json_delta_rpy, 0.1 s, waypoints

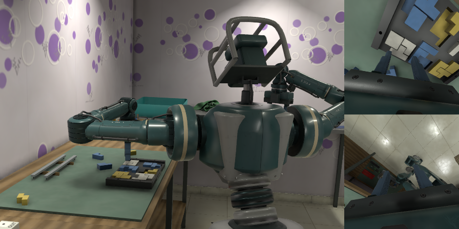R 341 -271 221, -1 0 -100, -78 -62 0, 57. L 393 349 67, 0 -1 -100, -100 4 0, 49. Base. Camera -1118 485 499, 96 -20 -17, -20 -98 3

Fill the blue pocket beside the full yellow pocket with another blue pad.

{"right": {"position": {"x": 0.0, "y": 0.1, "z": 0.1}, "rotation": {"roll": 0.1, "pitch": -0.1, "yaw": -0.4}}, "left": {"position": {"x": 17.0, "y": 83.3, "z": -5.0}, "rotation": {"roll": 0.6, "pitch": 0.1, "yaw": 19.1}}, "base": {"forward": -0.4, "left": -0.1, "turn_left": 0.0}}
